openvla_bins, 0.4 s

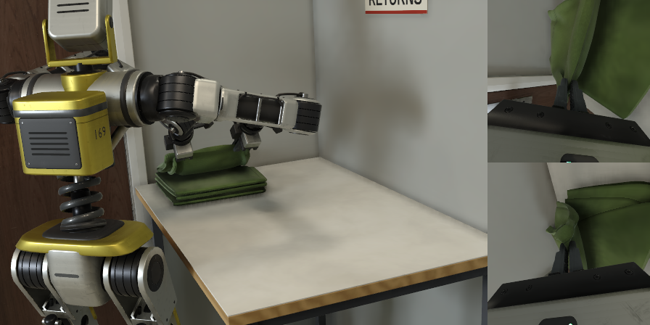R -21 -50 1935, -31 45 83, 26 89 -38, 5. L -190 -23 1879, -12 42 90, 26 89 -38, 7. Base. Camera 1389, -7 -97 -25

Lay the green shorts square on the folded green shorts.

138 156 111 137 127 131 0 138 156 111 136 126 129 9 128 128 128
